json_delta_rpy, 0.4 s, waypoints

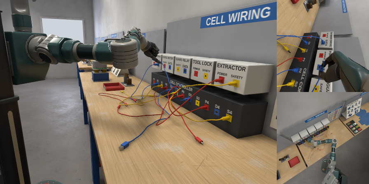R 529 -474 245, 30 -65 -70, 94 34 8, 3, tips 12 34 125, 17 58 127, 7 45 62, -10 43 56, -22 42 51. Base. Camera -490 -848 339, 87 42 -25, 44 -90 1

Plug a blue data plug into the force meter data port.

{"arm": {"position": {"x": -27.5, "y": 8.2, "z": 31.5}, "rotation": {"roll": 2.1, "pitch": 4.5, "yaw": -20.2}, "grip": 0.00, "thumb": {"thumb_x": 6.7, "thumb_y": 34.0, "thumb_z": -15.0}, "index": {"index_x": 6.0, "index_y": -34.0, "index_z": -18.0}, "ring": {"ring_x": -0.3, "ring_y": -0.5, "ring_z": 0.5}, "little": {"little_x": 0.6, "little_y": -0.7, "little_z": 0.1}}}
